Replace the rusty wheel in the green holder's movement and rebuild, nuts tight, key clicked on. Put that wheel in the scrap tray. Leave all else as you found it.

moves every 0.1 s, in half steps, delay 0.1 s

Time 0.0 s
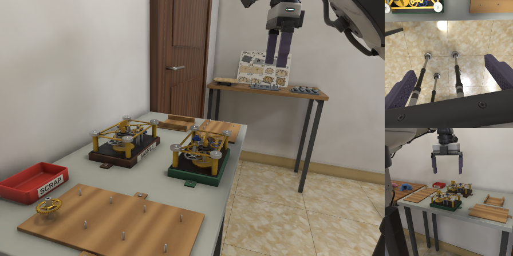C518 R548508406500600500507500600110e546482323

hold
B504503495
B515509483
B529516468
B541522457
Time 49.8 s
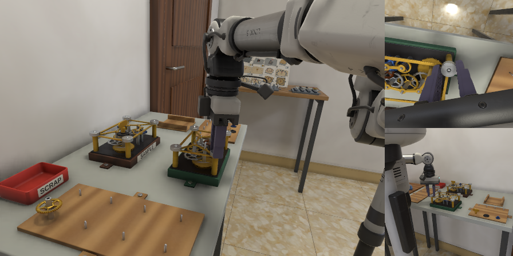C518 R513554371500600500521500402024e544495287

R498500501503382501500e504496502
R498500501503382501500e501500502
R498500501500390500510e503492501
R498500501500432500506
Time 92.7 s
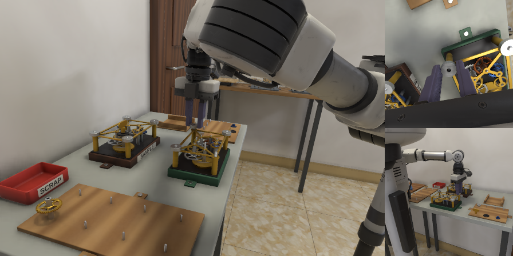C518 R501553413500600500591500459024e512493324

R500492500
R500484500
R501480502500504500500
R504480517500524500500
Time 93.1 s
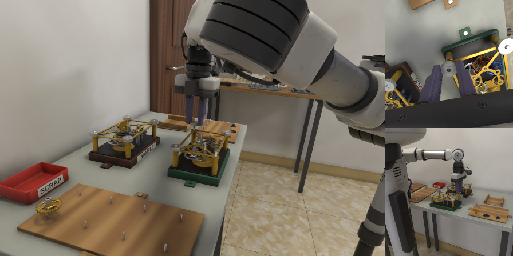C518 R501551414500600500591500459024e512493324

R508484533500548500500
R510492547500574500500e473524545
R512498553500592500500e470532552
R512502553500600500500e472534551
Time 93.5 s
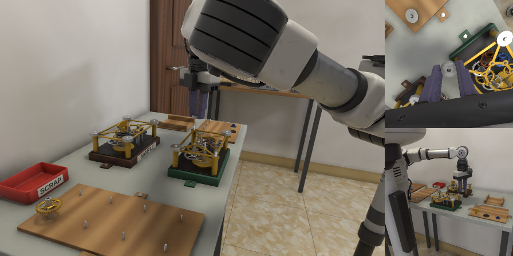C518 R503548421500600500566500425024e509494330

R511502548500600500500e475534548
R510504544498602501500
R509506542500602500500
R509506542500602500500
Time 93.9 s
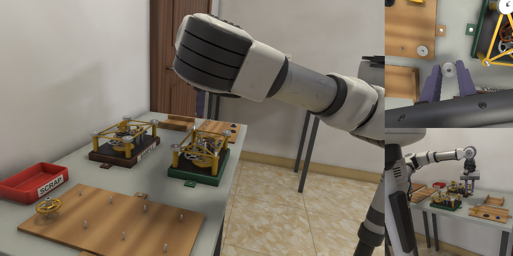C518 R505548431500600500497500400024e504501341

R510506539500602500500
R511506541500602500500
R510508544500602500500e494506545
R509510545501602502500e498496543
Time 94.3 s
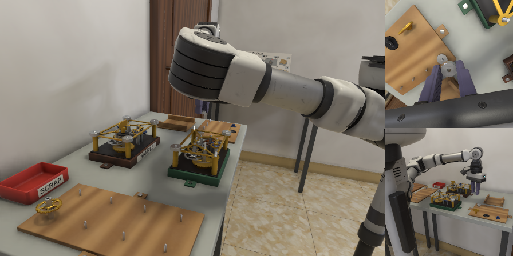C518 R508550440500600500429500430024e501507351

R510510547501602502500
R512514553500600500500
R513520554500592500500
R510522544500564500500
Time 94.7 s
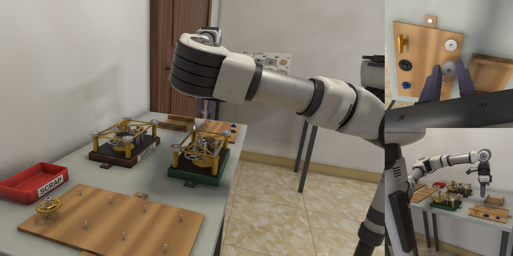C518 R510553451500600500400500496024e500508361

R507520529500532500500
R505514514
R501506504
hold
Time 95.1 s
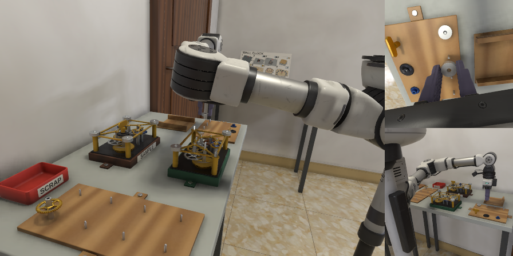C518 R511556456500600500402500518024e500511368

R500498500500500500500
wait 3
R500512500
R500524500
R499534498
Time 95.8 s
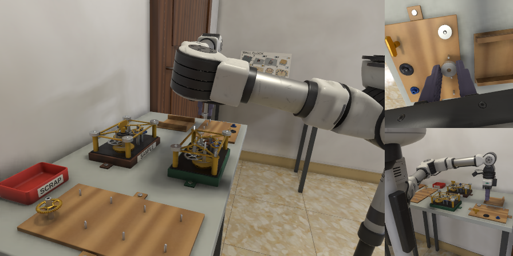C518 R511557456500600500402500518024e500511368

R499538498
R502534499
R502526499
R500520500
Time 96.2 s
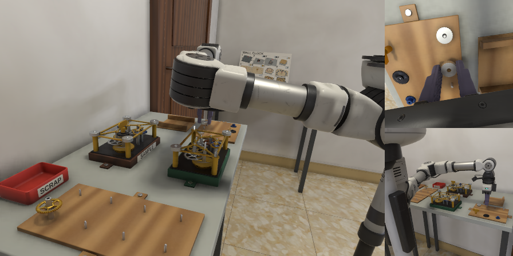C518 R511565456500600500402500518024e499515367

R500516500
R500516500
R500514500
R500508500
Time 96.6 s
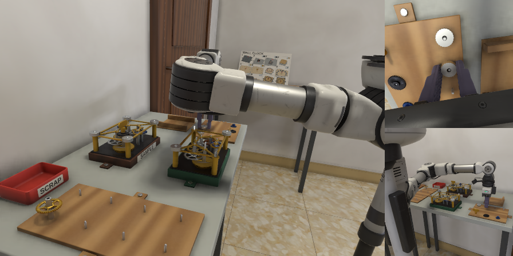C518 R511568456500600500402500518024e499517367

hold
hold
R500502500500500500510
R500502500500500500508
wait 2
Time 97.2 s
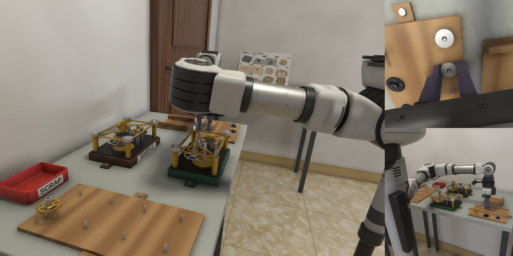C518 R511569456500600500402500518026e499517367

hold
hold
R500496500
R500490500
R500482500
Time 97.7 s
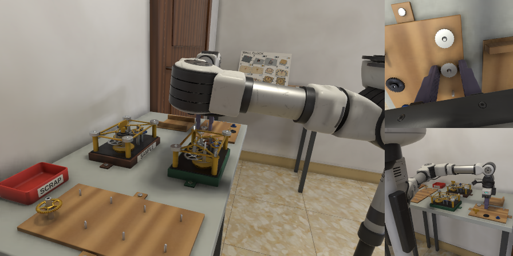C518 R511569456500600500402500518032e499517367

R500474500
R498466494500506500500
R496458483500516500500
R489452462500528500500
